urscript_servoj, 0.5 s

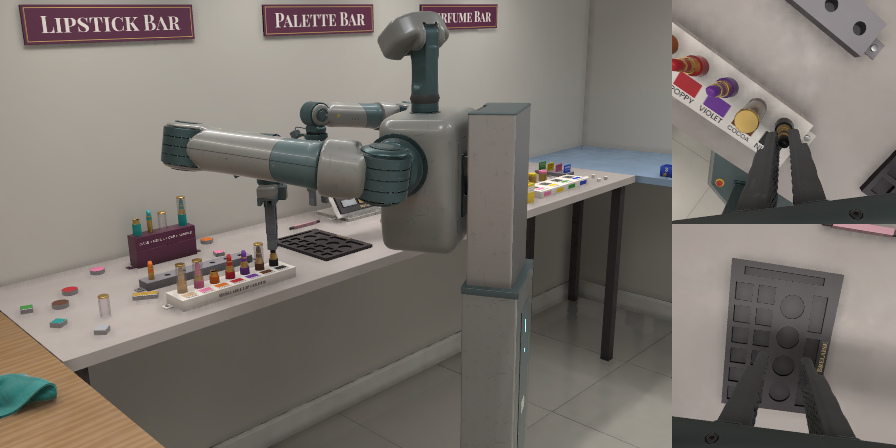R joints 91 65 -82 124 -85 97 -96, 484 -347 138, 0 0 -100, -43 -90 0, 36. L joints 98 10 -99 109 -85 81 117, 486 -48 87, -1 1 -100, 34 -94 -1, 12. Torso joints 684. Base. Camera -384 1532 622, 38 -89 -26, -92 -39 -3
servoj([1.5835, 1.1363, -1.4364, 2.1565, -1.4836, 1.6882, -1.6687]) # right
rq_move(183) # right
servoj([1.7085, 0.1793, -1.7331, 1.8981, -1.4826, 1.4080, 2.0418]) # left
rq_move(230) # left
set_torso([0.684])
set_base([0.000, 0.000, 0.0000])

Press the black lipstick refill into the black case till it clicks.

servoj([1.5822, 1.1335, -1.4374, 2.1478, -1.4840, 1.6882, -1.6746]) # right
servoj([1.6877, 0.1749, -1.7479, 1.8858, -1.5033, 1.3977, 2.0356]) # left
rq_move(231) # left
set_base([0.000, 0.000, 0.0003])
